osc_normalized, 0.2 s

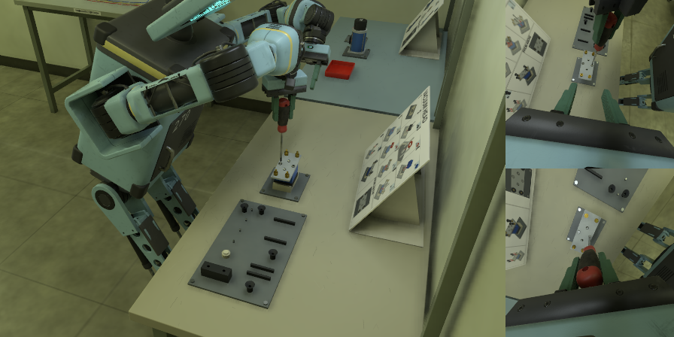R 376 42 236, 0 1 -100, -78 -62 0, 33. L 388 205 263, 0 -66 -75, -100 0 0, 46. Base. Camera 694 -1068 856, -28 77 -57, 94 35 1

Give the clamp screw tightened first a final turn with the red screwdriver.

[0.013, -0.003, 0.011, 0.020, -0.010, 0.631, 0.99, 0.000, 0.000, 0.000, 0.000, 0.000, 0.000, 0.16, 0.000, 0.000, 0.000]
